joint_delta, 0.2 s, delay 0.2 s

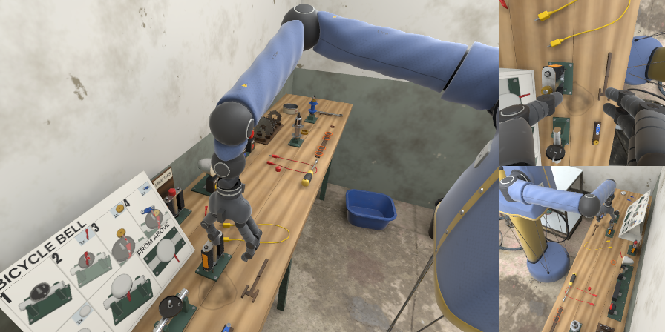R joints 100 7 -108 106 -71 5 4, 630 140 128, -1 0 -100, -100 -7 1, 73, tips 0 -46 176, 15 50 178, -15 50 178. Torso joints 779. Base. Camera 333 610 736, 39 -75 -54, -88 -47 2

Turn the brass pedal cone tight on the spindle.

R503496493477506508480512t500488500i500500500m500500500 B500500500
